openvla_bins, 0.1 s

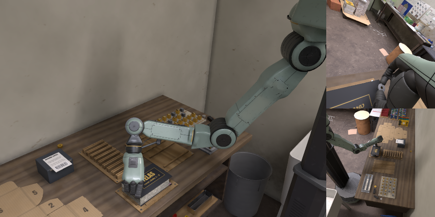R -99 333 1154, -3 88 48, 0 48 -88, 5, tips 22 38 128, 24 72 130, 8 52 78, -13 50 70. Base. Camera 899, 3 -88 -48

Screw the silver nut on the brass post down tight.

128 128 128 127 155 143 0 128 129 128 128 127 128 128 128 128 128 128 128 128 128 128
